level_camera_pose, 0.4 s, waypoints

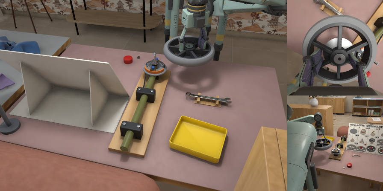R 175 501 853, 0 100 0, -96 0 -27, 73. Base. Camera 1459, -2 66 75, 100 3 0
R544625463500600500404500473073 B500500500

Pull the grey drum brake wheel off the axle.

R556644463500600500404500473063
